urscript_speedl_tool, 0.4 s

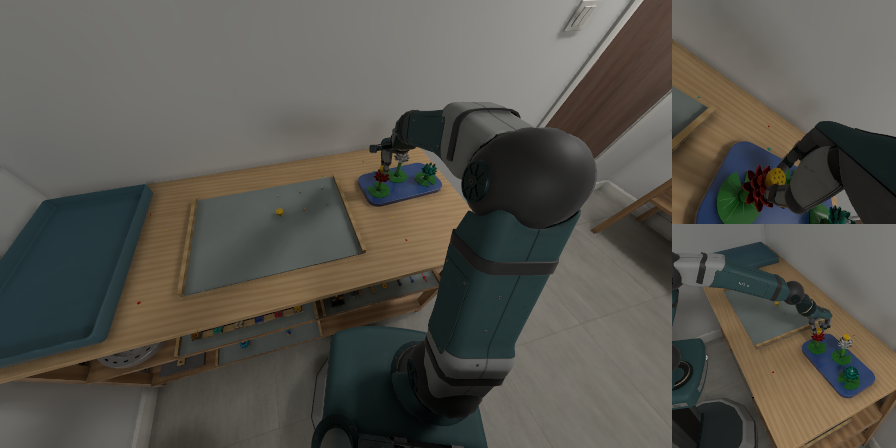R 164 490 612, 0 100 0, -1 0 100, 9, tips 15 30 125, 16 62 125, 7 45 70. Camera 616, 0 80 61, 100 0 0

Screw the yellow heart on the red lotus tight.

speedl(in_tool([0.001, 0.000, 0.001, 0.00, 0.00, 0.00]), a=5)
rq_move(214)
set_thumb([-0.022, -0.050, 0.012])
set_index([0.002, 0.047, 0.012])
set_middle([0.000, 0.000, 0.000])
